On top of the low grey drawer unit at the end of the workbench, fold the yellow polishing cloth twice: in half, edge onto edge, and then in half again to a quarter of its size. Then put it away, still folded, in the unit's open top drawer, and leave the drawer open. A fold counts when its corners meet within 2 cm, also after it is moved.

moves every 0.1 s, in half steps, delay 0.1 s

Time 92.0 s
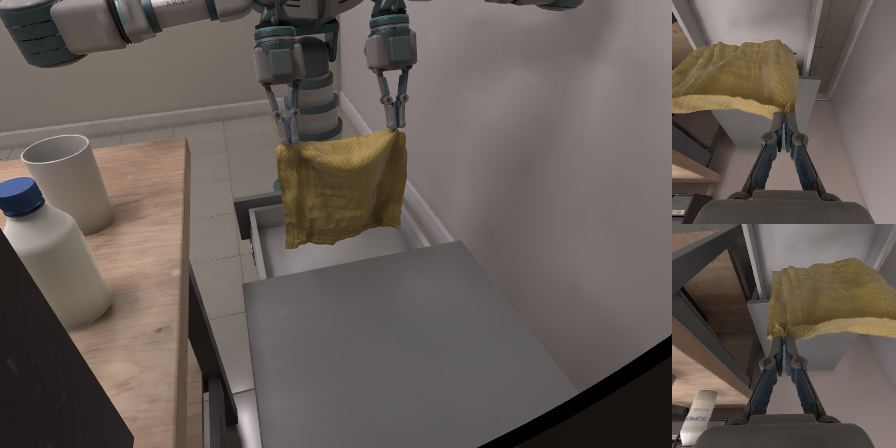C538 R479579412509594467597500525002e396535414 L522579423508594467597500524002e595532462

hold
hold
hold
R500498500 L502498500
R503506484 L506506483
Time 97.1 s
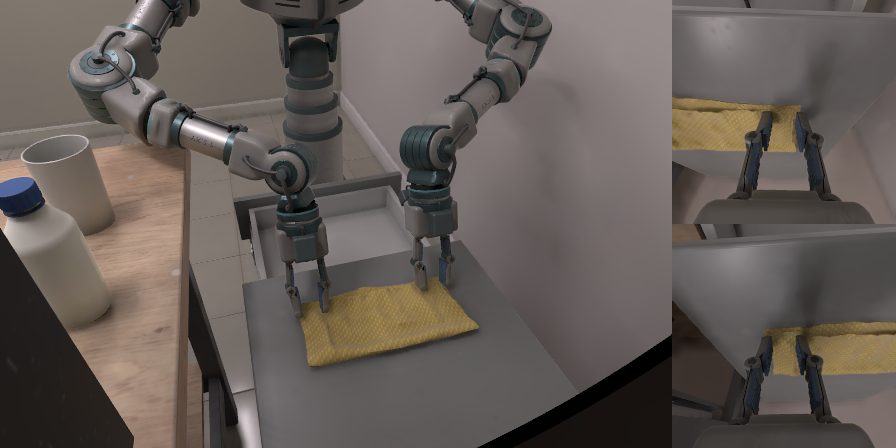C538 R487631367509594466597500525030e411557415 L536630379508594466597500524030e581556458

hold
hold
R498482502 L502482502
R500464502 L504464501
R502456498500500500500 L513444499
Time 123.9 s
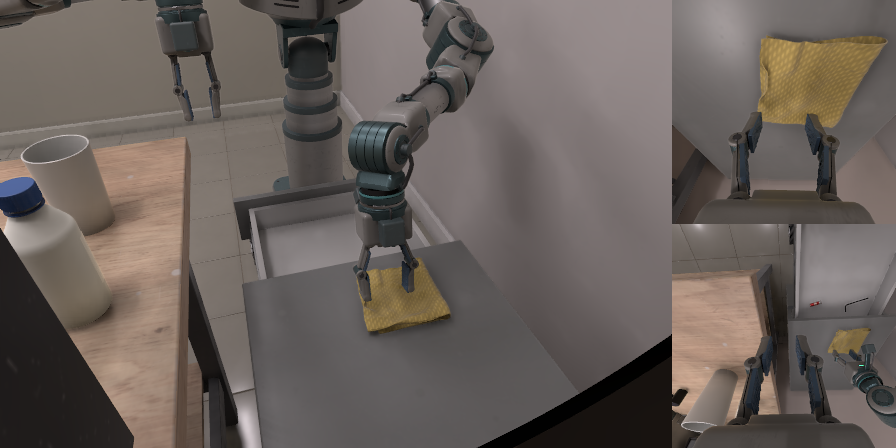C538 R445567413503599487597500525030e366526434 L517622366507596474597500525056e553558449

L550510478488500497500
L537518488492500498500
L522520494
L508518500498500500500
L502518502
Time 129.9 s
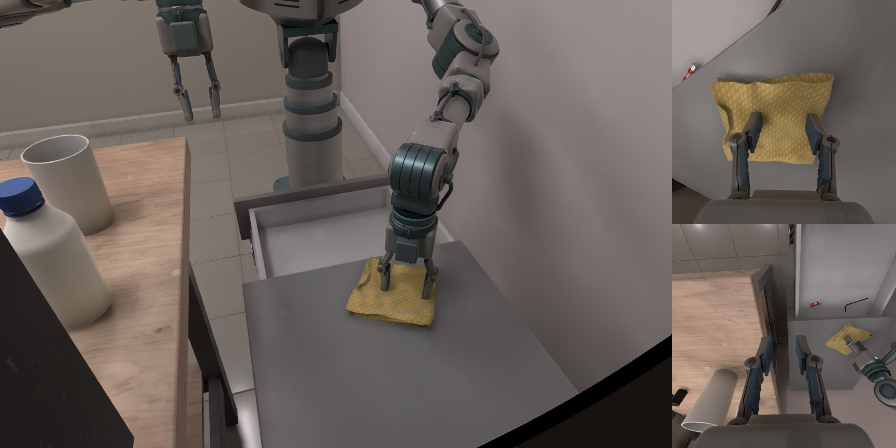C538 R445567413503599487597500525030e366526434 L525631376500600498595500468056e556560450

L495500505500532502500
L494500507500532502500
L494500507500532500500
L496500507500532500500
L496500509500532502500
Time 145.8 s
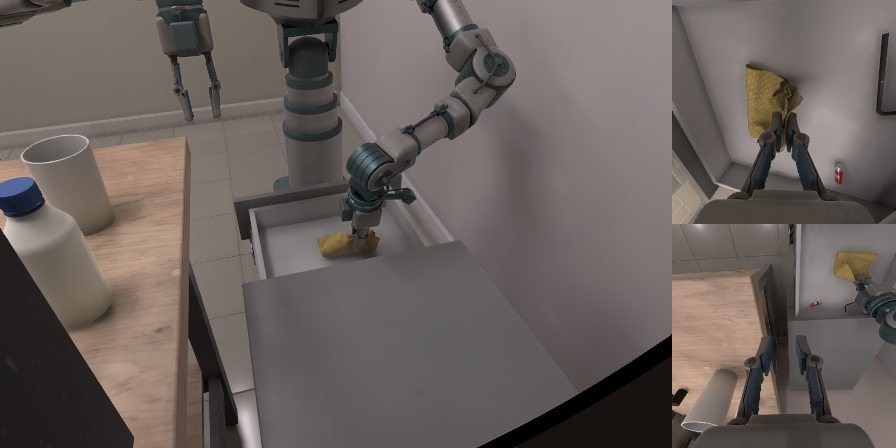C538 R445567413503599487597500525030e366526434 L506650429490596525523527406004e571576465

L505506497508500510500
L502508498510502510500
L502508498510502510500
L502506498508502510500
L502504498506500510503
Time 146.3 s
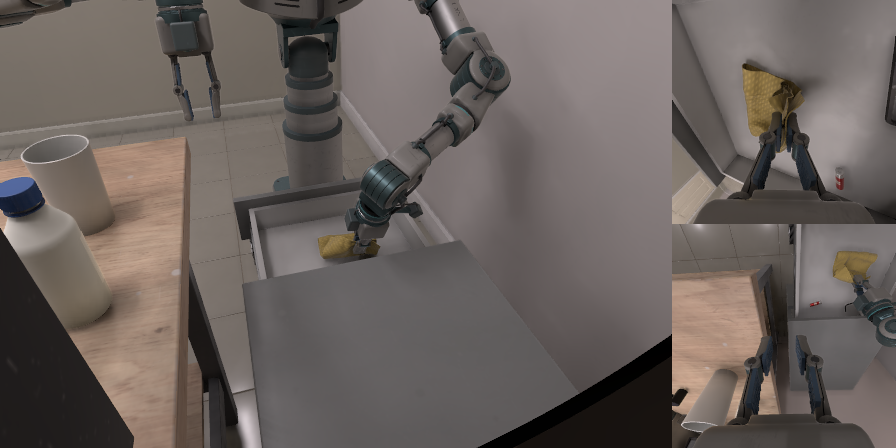C538 R445567413503599487597500525030e366526434 L507653427481592535519538409004e569578466

L502504498499500504500
L502502500493500496506
L502498500489498494500
L500498500489498494507
L500498498489498495500
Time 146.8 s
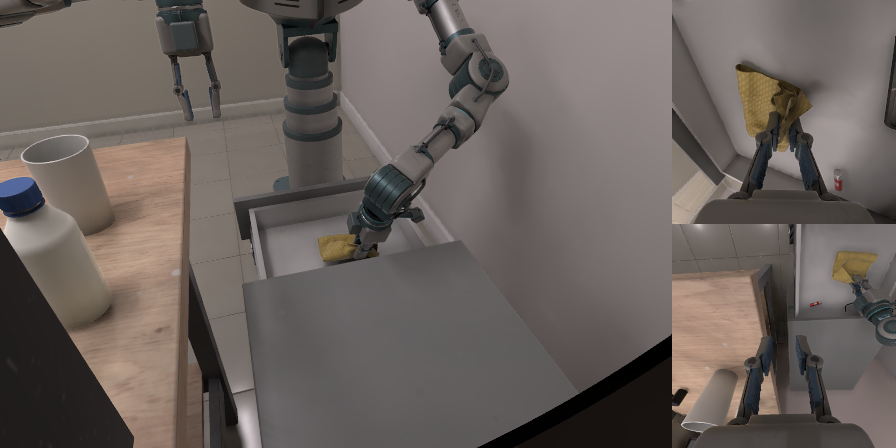C538 R445567413503599487597500525030e366526434 L507654427480592533518537409011e569579466

L500498498489498495508
L502498498489498495500
L503498497489498495507
L503498497489498495500e507494497
L503498497489500495504
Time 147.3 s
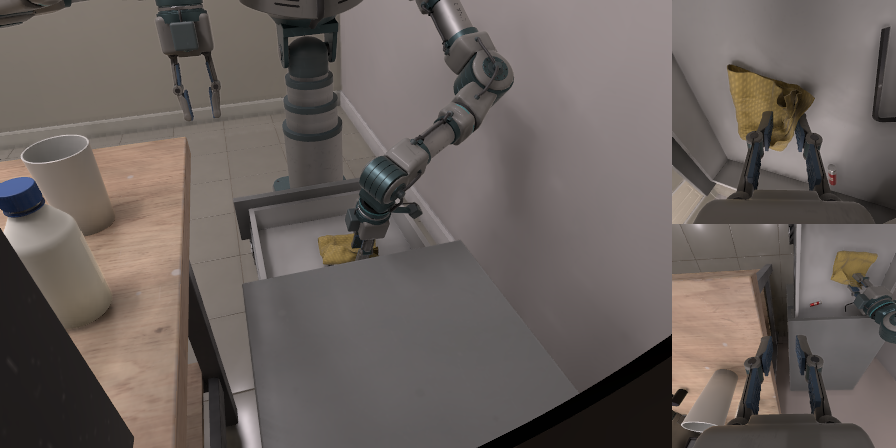C538 R445567413503599487597500525030e366526434 L507654426483596524521527406028e572578467

L504498493489500495500
L504498493489498494500
L502498492489498494500
L502498492491500496500
L504498491495500497500
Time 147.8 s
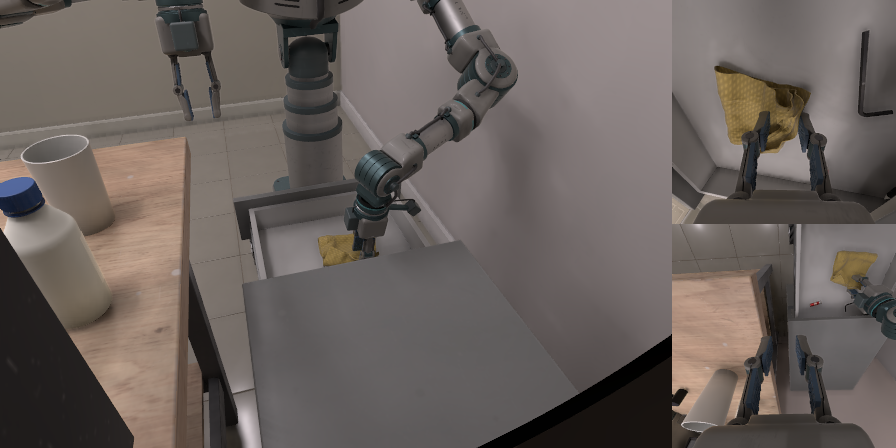C538 R445567413503599487597500525030e366526434 L508655423488599512523515404035e573577467

L505498487495500495500
L505498485495500495500
L505498487497500495500
L504498493
L502498498498500498500
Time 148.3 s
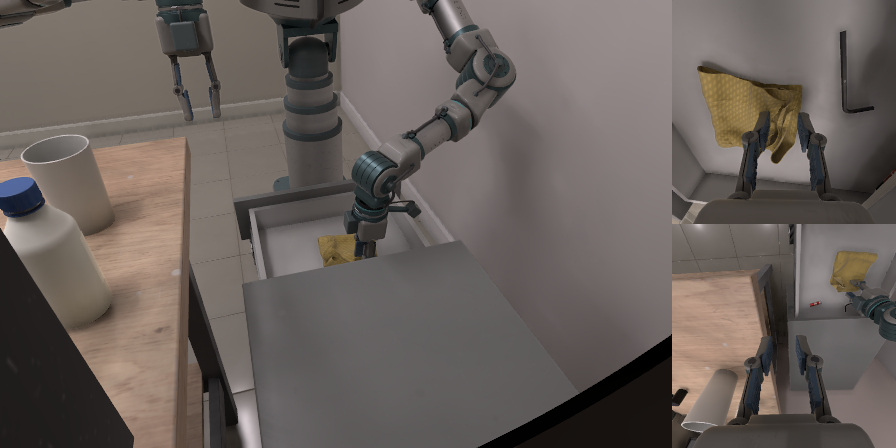C538 R445567413503599487597500525030e366526434 L509655419492599508524510403035e572577466

hold
L500496502
hold
hold
L502498502497500497500
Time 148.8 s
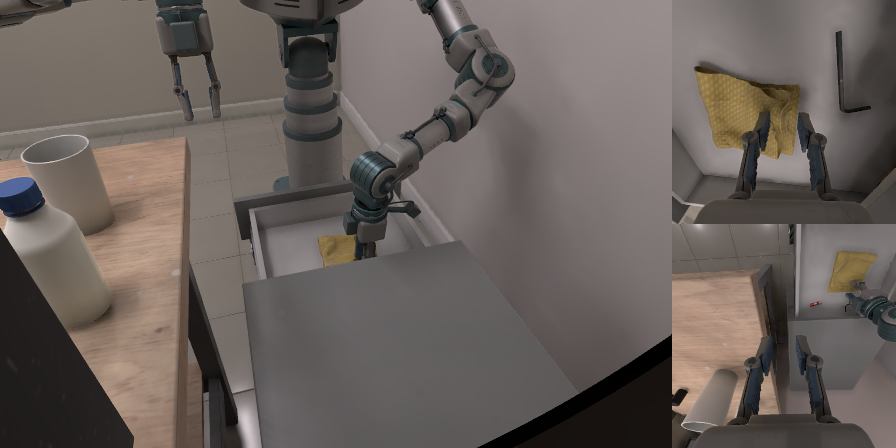C538 R445567413503599487597500525030e366526434 L509655419493599507524509403035e571577465

L500500502491500494500
L500502502489498494500
L500502502489498494500
L501502504492500492500
L502502502493500492500
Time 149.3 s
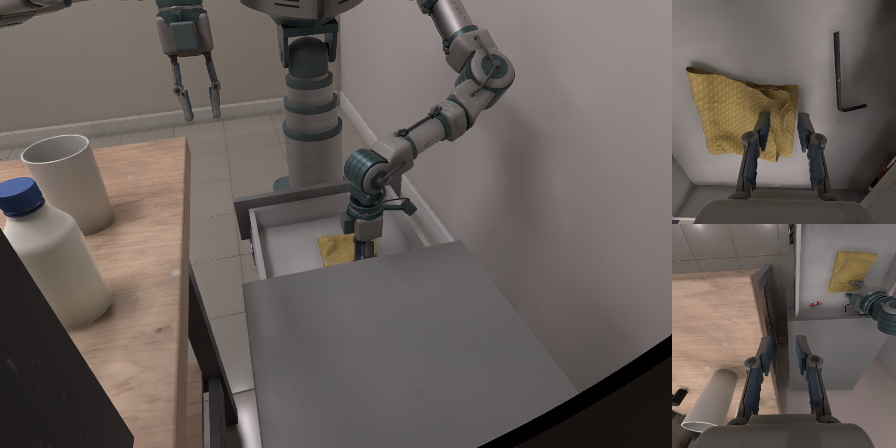C538 R445567413503599487597500525030e366526434 L509656419498600499525500403035e571577466

L500500498495500497500
L501498494
L504498493
L504496491
L504496491
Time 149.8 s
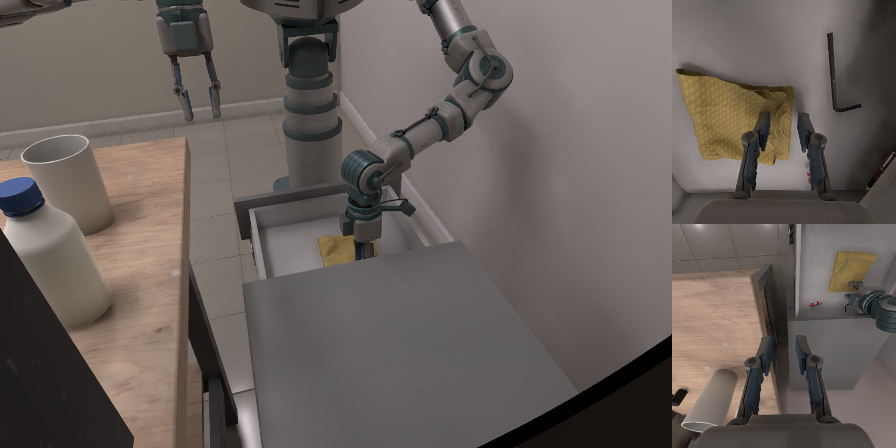C538 R445567413503599487597500525030e366526434 L509657418501600496524496403035e571577465

L504494493
L501480496
L498466502500500500513
L484464517502502500500
L466472532504502501520
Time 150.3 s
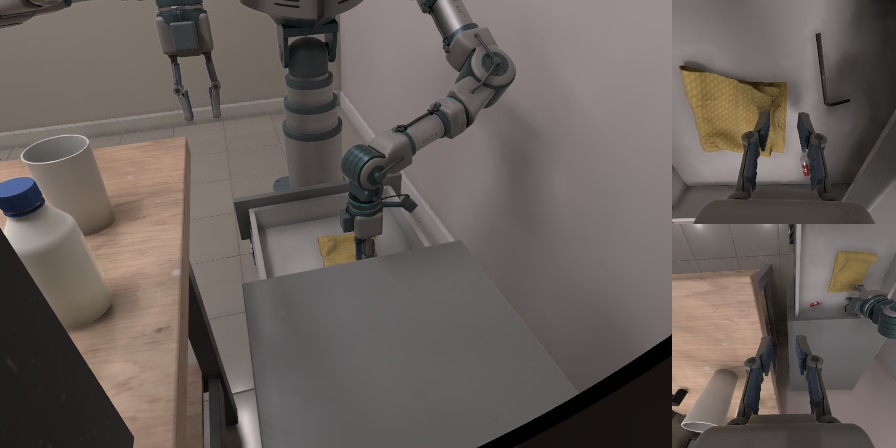C538 R445567413503599487597500525030e366526434 L509652417501600496524496403038e571576464

L455482539506502501500
L450492542e475506493
L450500540502502500500
L455504537502504500500
L464506533
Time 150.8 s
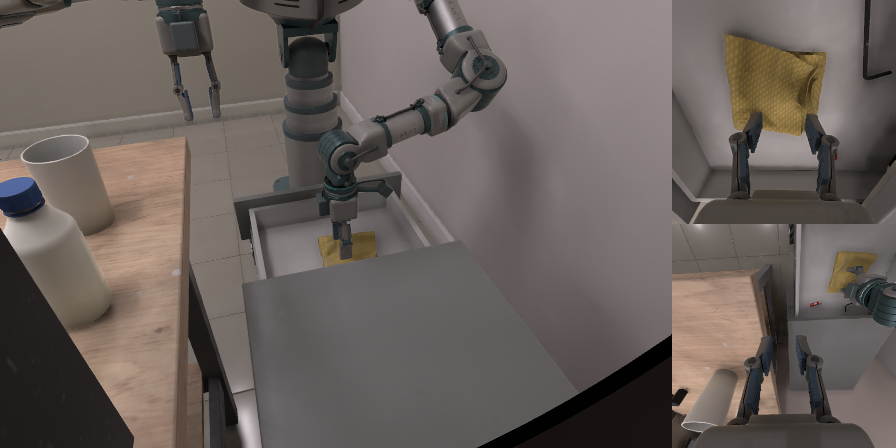C538 R445567413503599487597500525030e366526434 L496650427500600500522500403055e567577463

L474506523
L485502513
hold
hold
hold
L502506502
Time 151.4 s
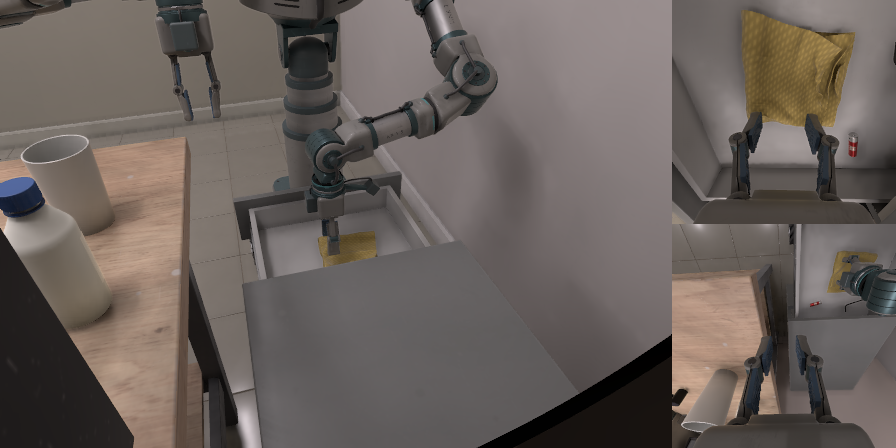C538 R445567413503599487597500525030e366526434 L492651431500600500521500402055e563579464

L502514502
L502518502
L502518502
L500516502
L500514502
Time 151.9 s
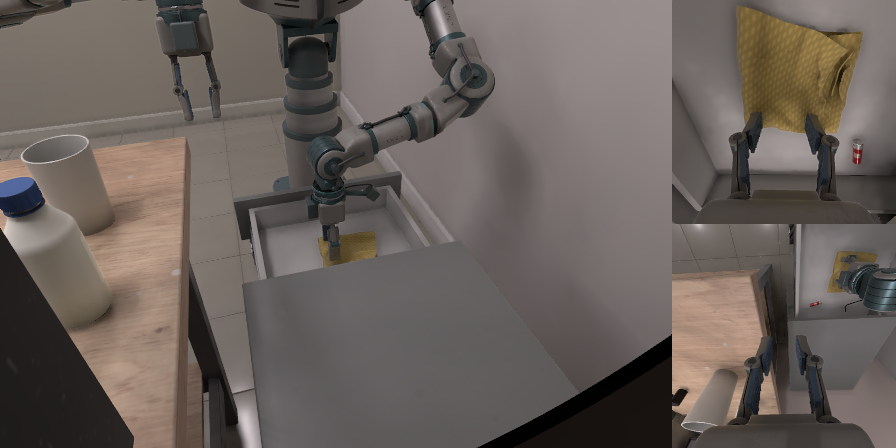C538 R445567413503599487597500525030e366526434 L492655431500600501521501402055e562581465

L500508498
L504500493
L505496489
L505496489
L504496491
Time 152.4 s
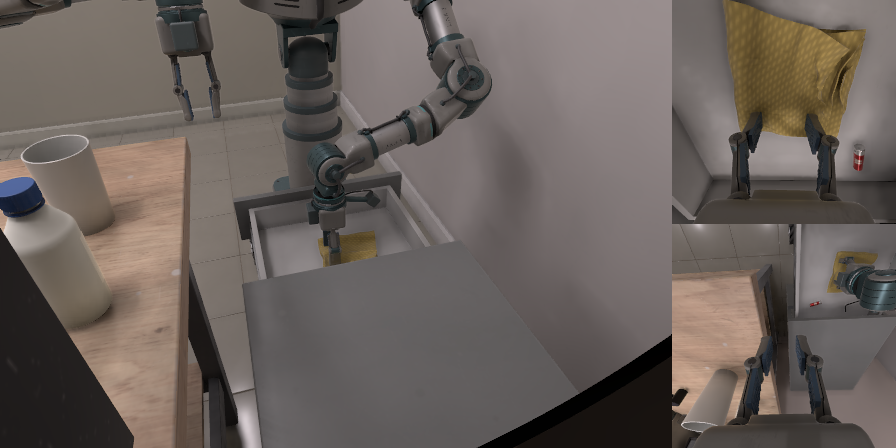C538 R445567413503599487597500525030e366526434 L492658430500600500521500402055e561581465

L504498491
L504498491
L504496491
hold
hold
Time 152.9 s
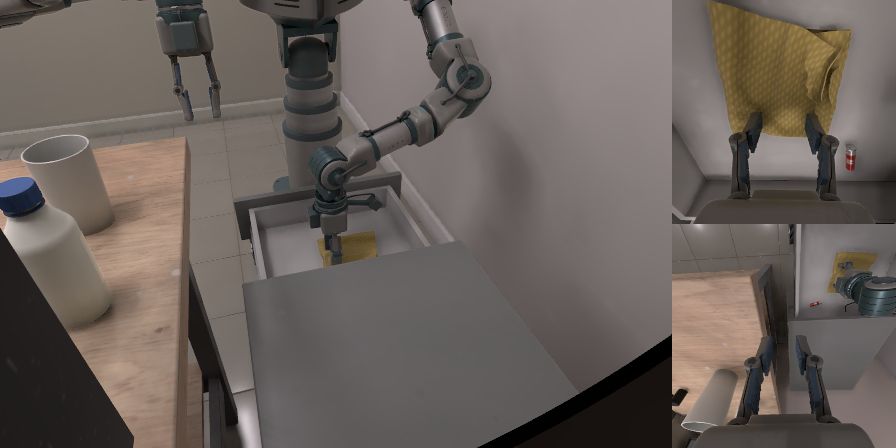C538 R445567413503599487597500525030e366526434 L493658427500600500521500402055e561581464

hold
L500500502
L500504500
L503502497
L503498495
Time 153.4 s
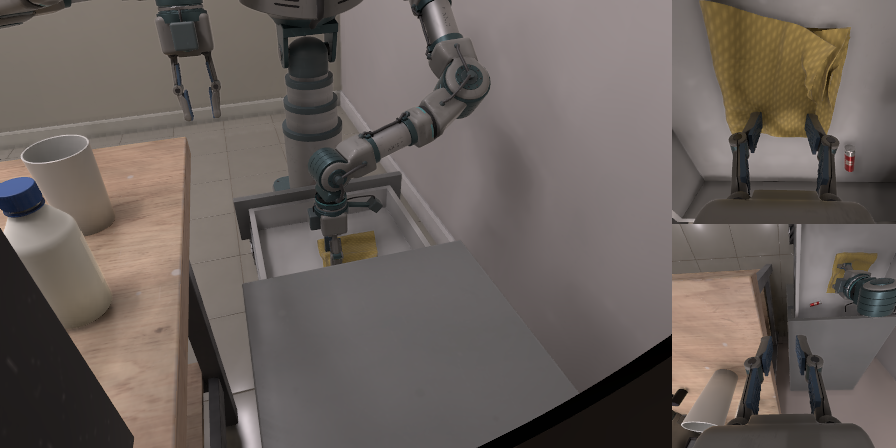C538 R445567413503599487597500525030e366526434 L493659426500600500521500402055e560581464

L504498493
L504498491
L504498491
L504498493
L501498496
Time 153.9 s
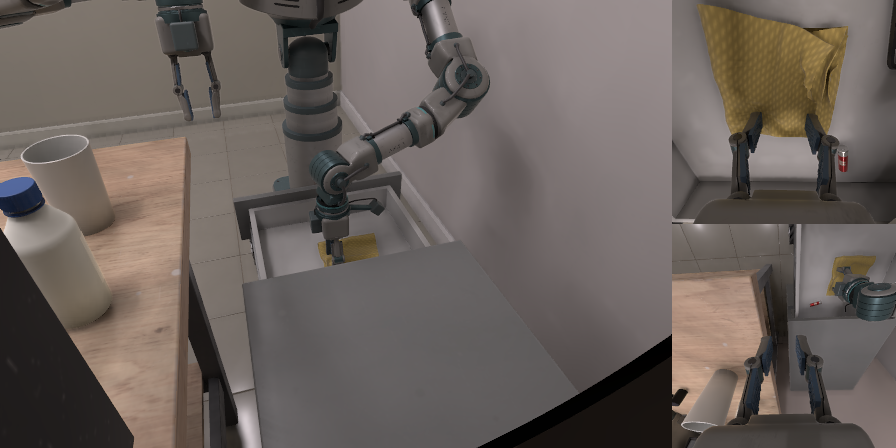C538 R445567413503599487597500525030e366526434 L494658423500600500521500402055e560580464

hold
hold
hold
L500498502496500499500
L500500500494500499506
L500500498
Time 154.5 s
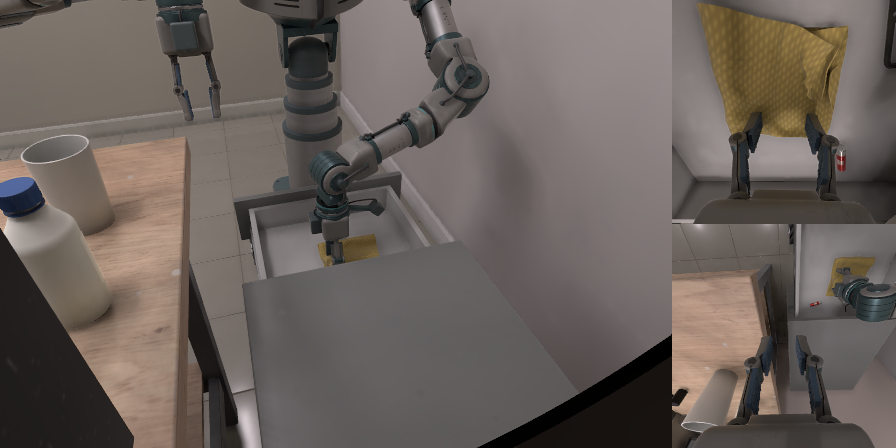C538 R445567413503599487597500525030e366526434 L493658423500600499521499402055e559580463

L501500496500500500509
L501500496
L503500495500500500507
L503500495
L503500495
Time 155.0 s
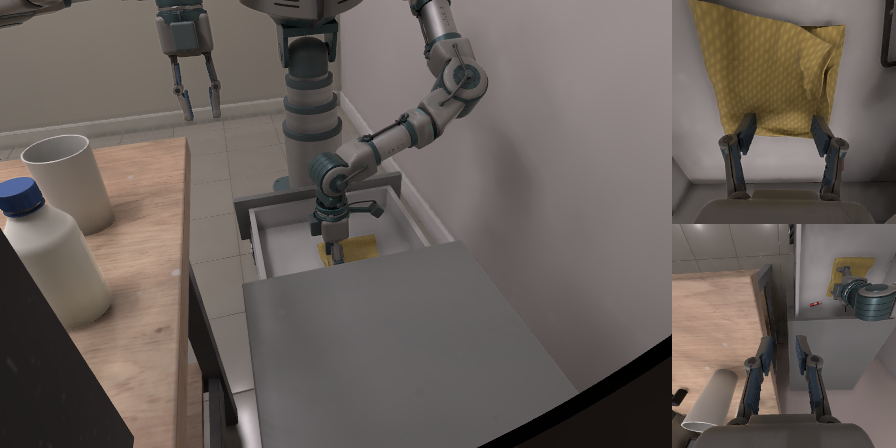C538 R445567413503599487597500525030e366526434 L494659422501600498521498402074e559580463

hold
hold
hold
L502482502
L504466501500500500490
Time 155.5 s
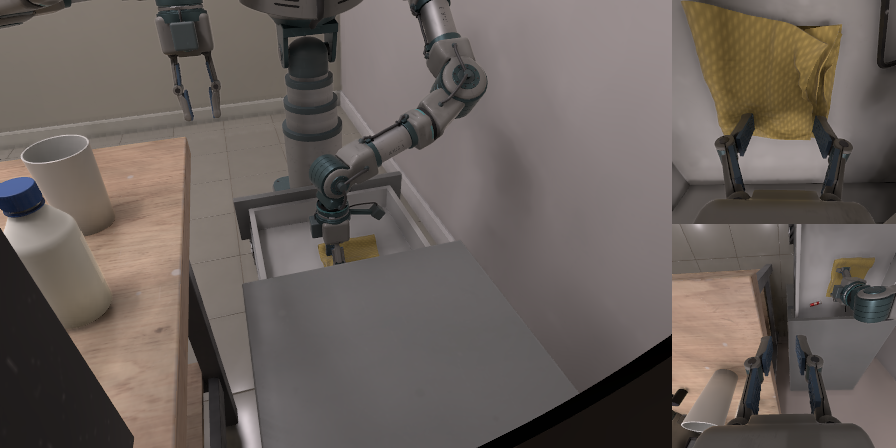C538 R445567413503599487597500525030e366526434 L494659421501600498521498402074e558580463

L505464489503500503490
L504470474507500504460e490478479
L501478466508502502464
L501488466508502502500
L501506478508500502500
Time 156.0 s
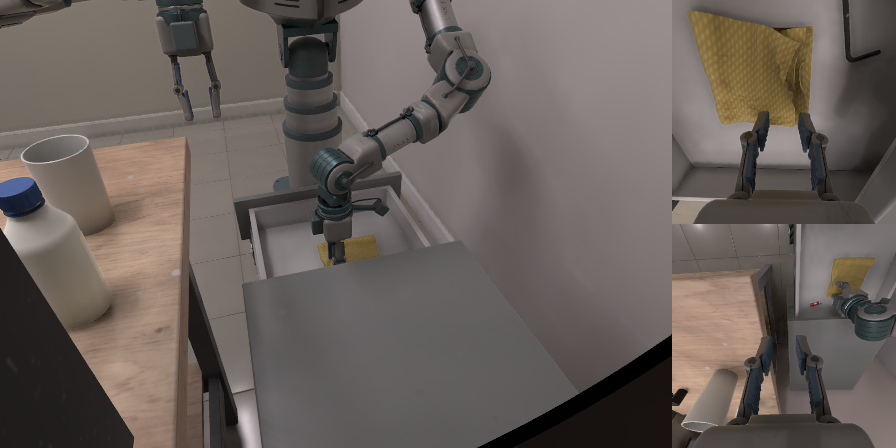C538 R445567413503599487597500525030e366526434 L495652415499600503521503402030e558576460

L502520490
L500520498
L502514502500500500500
L502510502
L502508500500500500490
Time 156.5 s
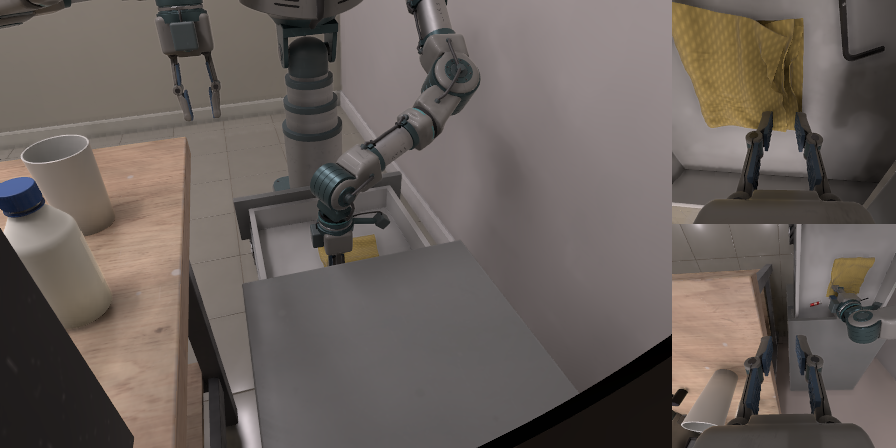C538 R445567413503599487597500525030e366526434 L495657412499600507521507402029e553576459

L500504498500500502490
L501500496502500502490
L503498497504500501496
L503498497504500501500
hold
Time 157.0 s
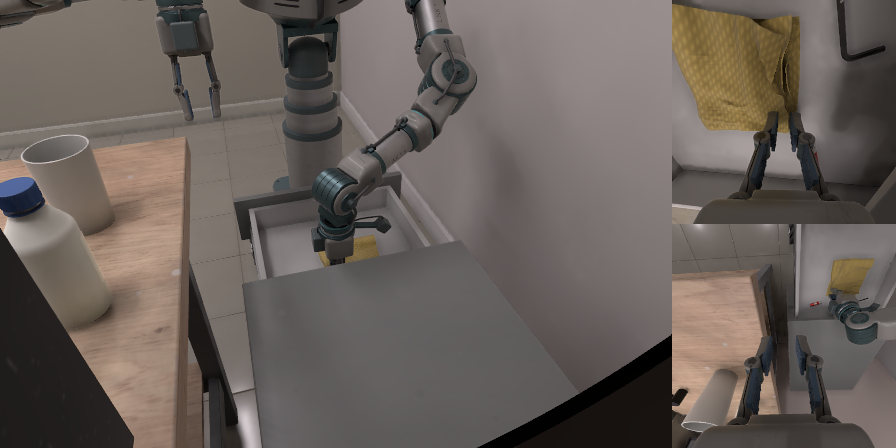C538 R445567413503599487597500525030e366526434 L495658411498600508521508403015e551577459

L502500500502500500500
L502500500
hold
L502498502
L502488502498500500500
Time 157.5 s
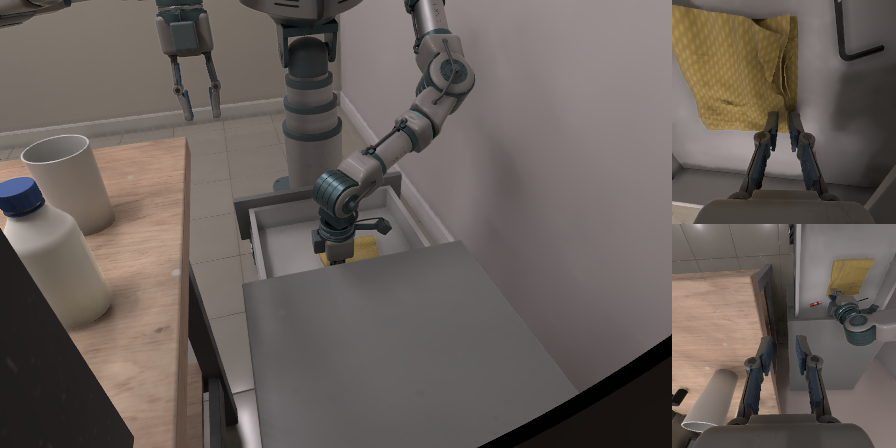C538 R445567413503599487597500525030e366526434 L495658410498599510521510403014e551577458

L502476502498500500506
L505466505498498500500
L512464509496498499513
L529468519494498499500
L545472528494498499500
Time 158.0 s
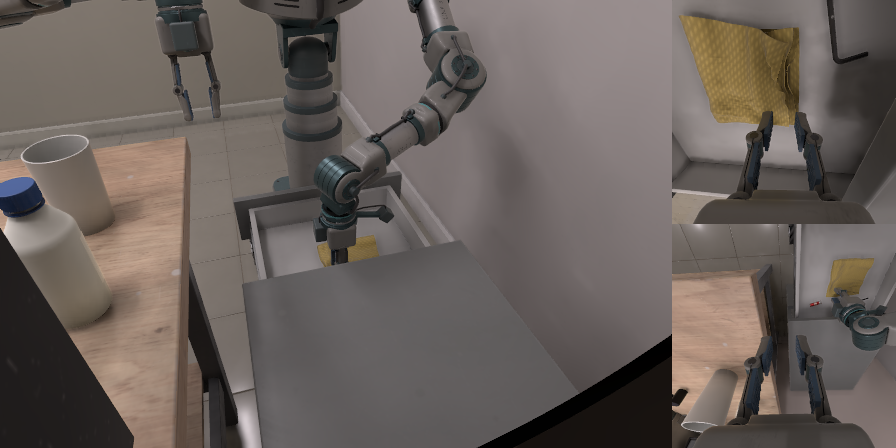C538 R445567413503599487597500525030e366526434 L497651412498600507522507403030e556575458

L553484528496498499500
L555496522498496500500e550494517
L548506517
L536508512498498500500
L523506509
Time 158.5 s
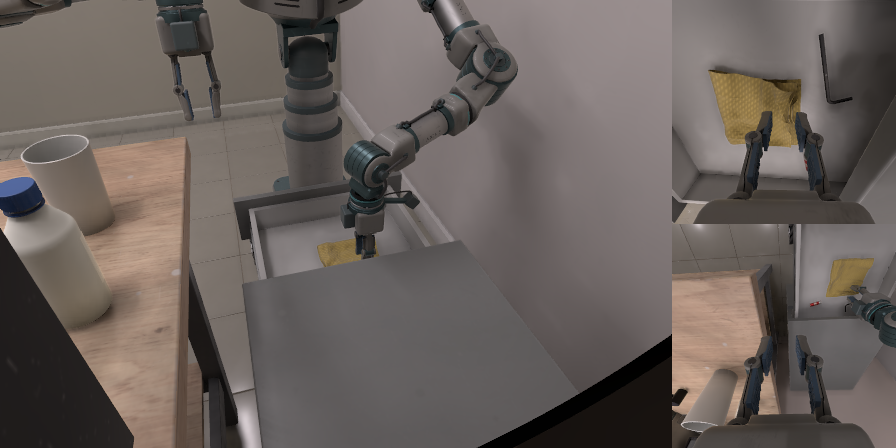C538 R445567413503599487597500525030e366526434 L510650417499600504524504403030e571574463

hold
hold
hold
L500494502500492500500
L501492504500484502500
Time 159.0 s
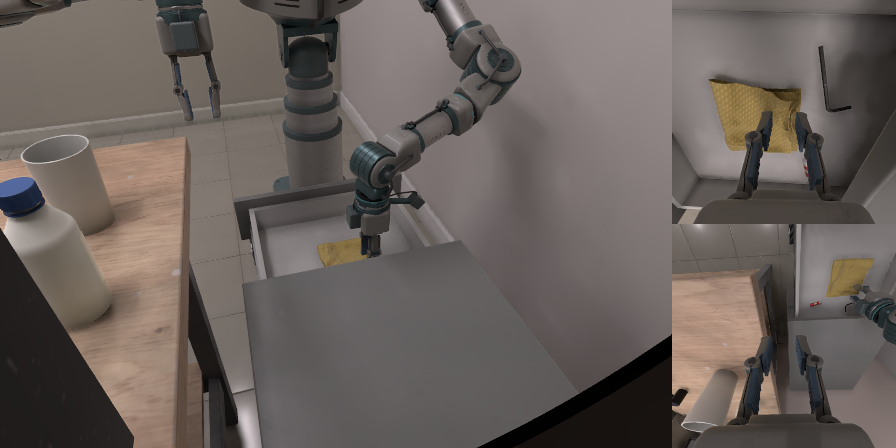C538 R445567413503599487597500525030e366526434 L512651418499600503525503403030e573574465

L501492506499476506500
L503492507496470507500
L503492507496466507500
L501494504497466505500
L502496502495466505500
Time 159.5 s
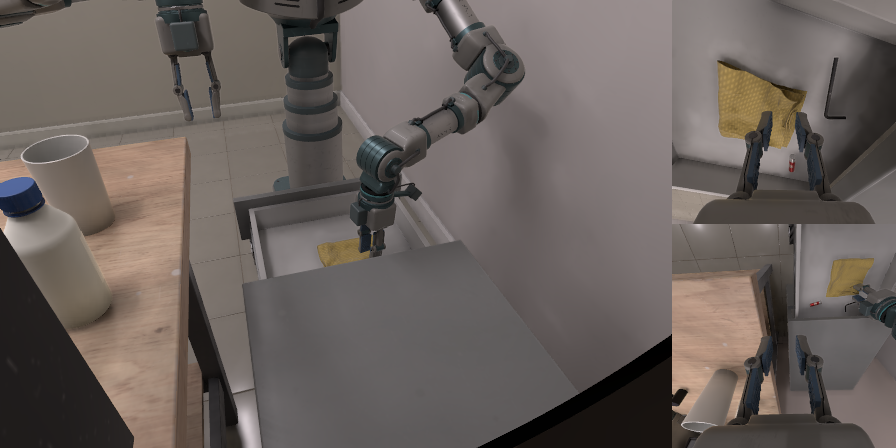C538 R445567413503599487597500525030e366526434 L512649419493600500550504413030e577576468

L504498501494464507500
L504498499494464507500
L504498499492466507500
L502498498492466507500
L504500499493466505500e505510513
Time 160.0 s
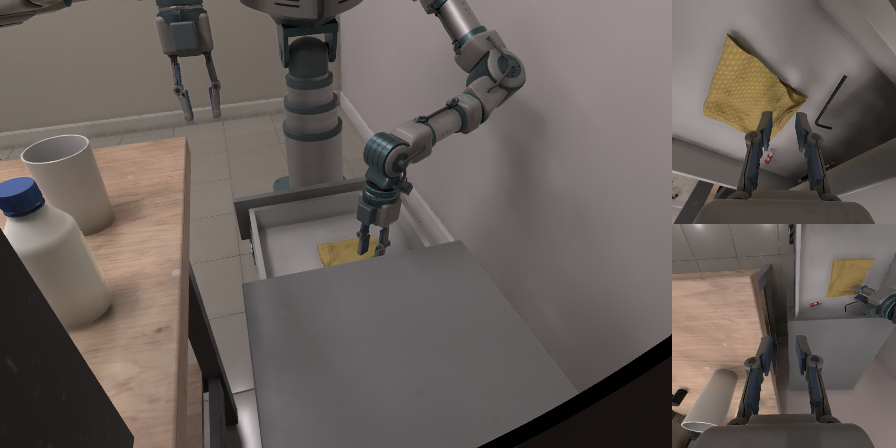C538 R445567413503599487597500525030e366526434 L513649418488599491575504434030e580580474

L504502499493466505500
L504504499493466505500
L505508497493466503500
L505510497493468503500
L504510499493476503500
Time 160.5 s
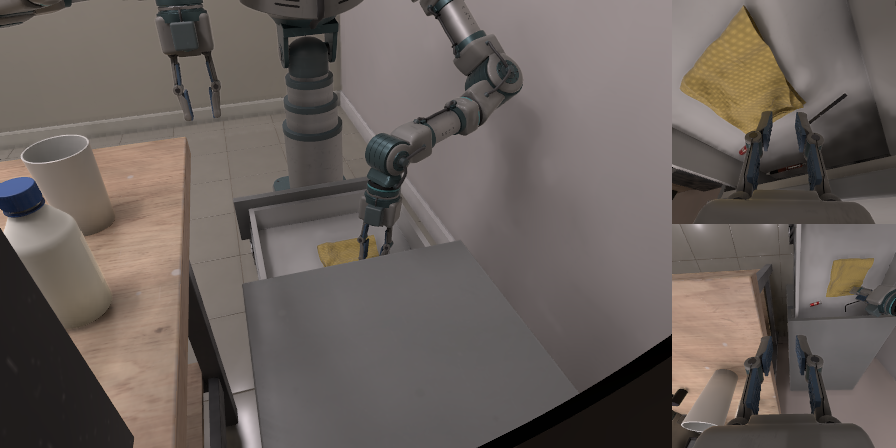C538 R445567413503599487597500525030e366526434 L514651417488598482591504459030e581583478

L504506499496484501500
L502500498498492500500
hold
L500498502
hold
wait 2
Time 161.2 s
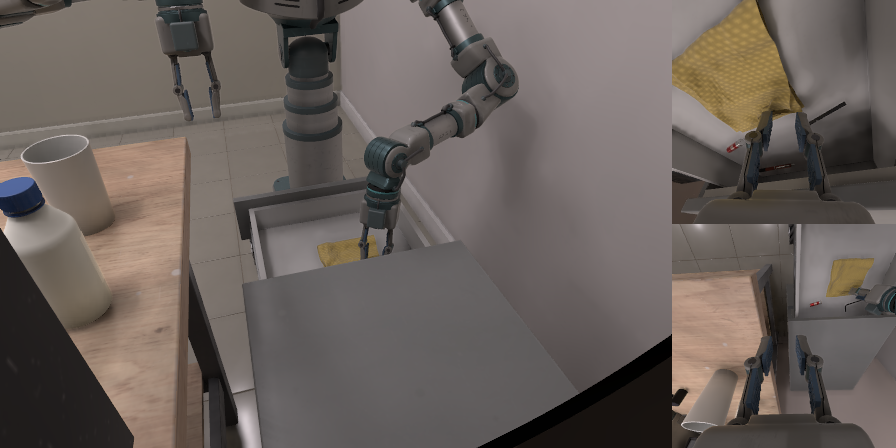C538 R445567413503599487597500525030e366526434 L514653417490597478596504472030e580586481

L502506502
L503516503
L503516503
L502512500
L500508500
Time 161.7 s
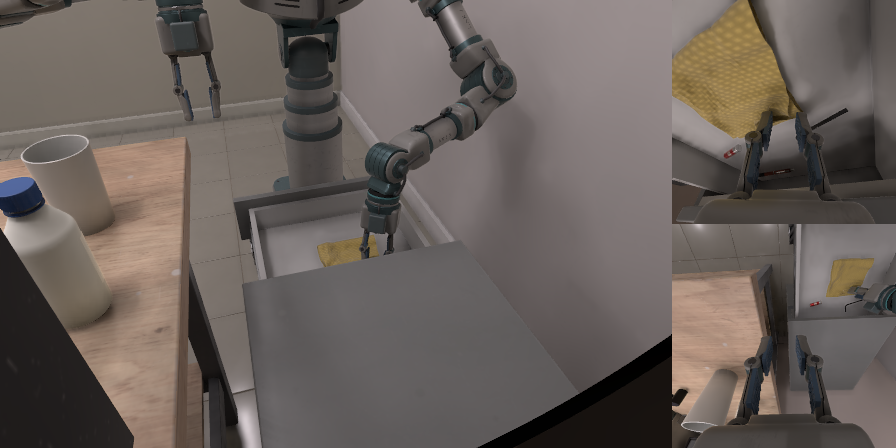C538 R445567413503599487597500525030e366526434 L514656417490597478596504471030e579587481

L502506502500498500492
L504502501
L506500501500500502490
L508500500
L508500500500500500493
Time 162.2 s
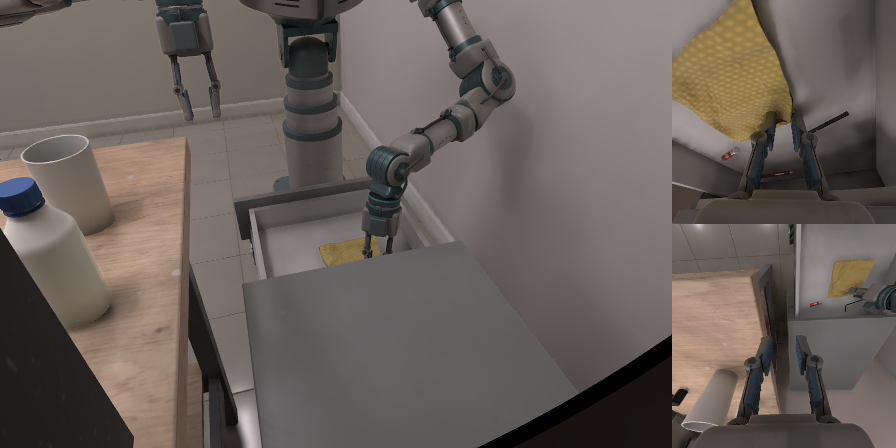C538 R445567413503599487597500525030e366526434 L515657417489597478596504472020e579587482

L508500500500500500500
L506500501
hold
L504500501
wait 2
L502488502
